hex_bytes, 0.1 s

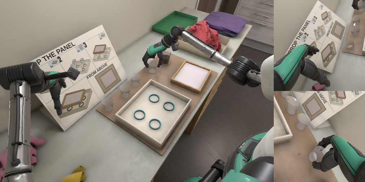R 98 611 771, 0 100 -1, -100 0 5, 45, tips 15 16 124, 24 76 126, 6 76 125, -10 40 66, -21 39 59. L -248 451 390, 0 100 1, 19 1 -98, 96, tips 15 12 123, 21 -106 124, 4 -106 125, -13 -107 122, -28 -104 102. Camera 666, 1 73 68, 100 -2 0

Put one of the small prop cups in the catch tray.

8047FD7F6800800800B838068347F47FA7EA7FA8007E57F48007FF7E38058007E3800800800800800800000800800800800800800800800800800800800800800800
